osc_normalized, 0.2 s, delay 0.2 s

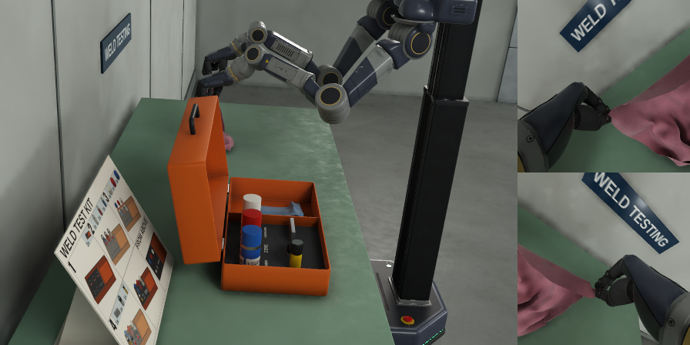R 675 -118 192, 19 0 -98, 98 -3 19, 0, tips 15 35 125, 24 47 125, 6 50 127, -10 43 56, -22 41 51. L 680 101 175, 24 -1 -97, -97 6 -24, 0, tips 15 -40 125, 23 -48 125, 7 -48 126, -10 -43 56, -22 -42 51. Base. Camera 555 2125 837, -3 -92 -40, -100 0 7

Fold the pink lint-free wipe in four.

[-0.030, 0.003, 0.107, -0.007, -0.046, 0.012, 1.00, 0.000, 0.000, 0.000, 0.000, 0.000, 0.000, 0.000, 0.000, 0.000, 0.000, 0.000, 0.000, 0.000, 0.000, 0.000, -0.041, 0.022, 0.142, 0.000, -0.020, 0.021, 1.00, 0.000, 0.000, 0.000, 0.000, 0.000, 0.000, 0.000, 0.000, 0.000, 0.000, 0.000, 0.000, 0.000, 0.000, 0.000, 0.000, 0.000, 0.000]
